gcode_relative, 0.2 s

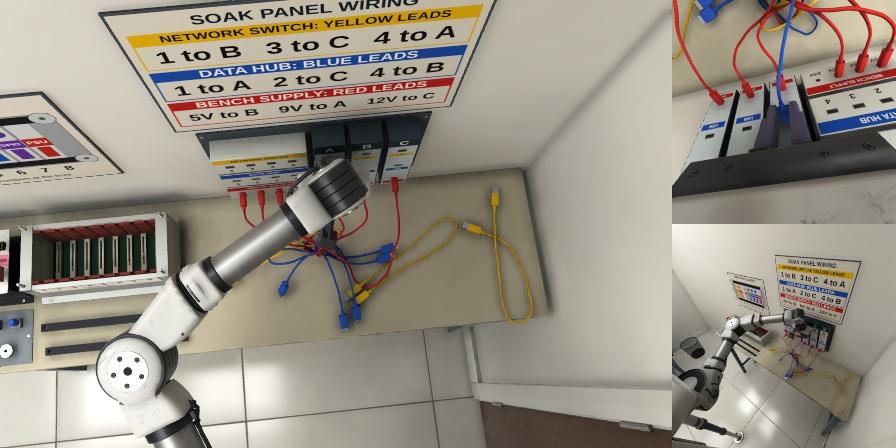R 811 -241 201, 35 -4 -94, 15 99 1, 15. Base. Camera 492 -165 1189, 24 -6 -97, -25 -97 0

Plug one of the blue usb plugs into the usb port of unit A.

G91 G1 X0.0 Y0.0 Z0.0 A0.0 B0.0 C0.0 S0.2
M100 (base) 0.3 -0.1 0.0
